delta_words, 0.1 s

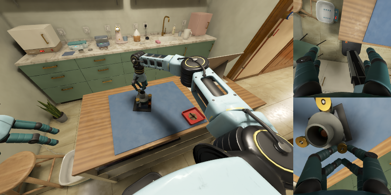R -44 466 529, 0 100 0, -92 0 39, 18, tips 17 -17 131, 19 18 131, -19 5 127, -19 -7 127. L -329 285 81, 0 100 0, 88 0 47, 112, tips 19 66 131, 19 -66 131, -19 -66 131, -19 66 131. Base. Head -28 47. Camera 580, 0 73 69, 100 0 0

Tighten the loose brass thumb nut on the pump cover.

R right 0 cw 1 close 15t501510497i499485494m500495498r500505498 L right 0 B500500500 E501500
